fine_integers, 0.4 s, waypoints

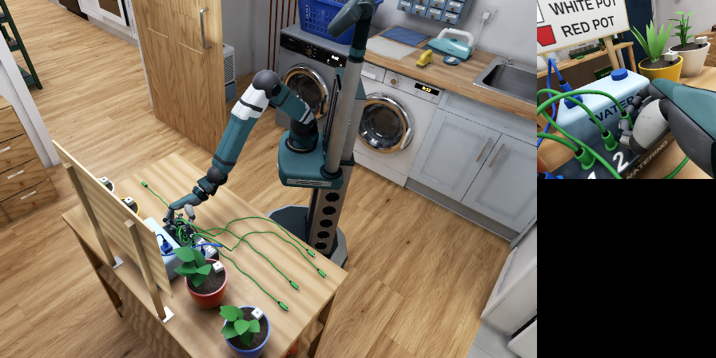R 484 509 74, 1 82 -58, 100 0 1, 4, tips 18 33 106, 18 59 108, 7 45 64. Base. Camera 171 1245 1038, 1 -73 -69, -100 -6 4
48353,50930,7375,-16471,-16478,-8599,352,1752,3334,10621,1845,5879,10808,655,4493,6351,0,0,0

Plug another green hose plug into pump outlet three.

48372,50883,6464,-16446,-16430,-8650,0,1753,3542,10510,1918,5468,10599,657,4492,6361,-2,0,-1
